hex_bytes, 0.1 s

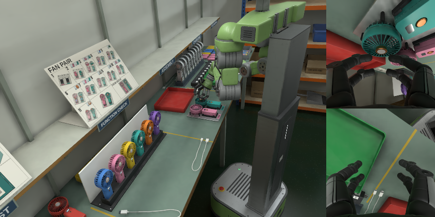R 362 834 1754, -1 100 0, 6 0 -100, 84, tips 18 -50 147, 18 50 147, -18 50 147, -18 -50 147. L 160 834 1493, -58 79 -20, 34 0 -94, 32, tips 19 23 130, 18 -25 130, -18 -20 130, -18 20 130. Base. Camera 913, -5 51 86, 99 10 0

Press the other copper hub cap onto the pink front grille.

8038027FE8008008005538008008008008008008008008008008008007428018497D07FF7BCAA480384E8108007B48038007BD8028008417F6800800800
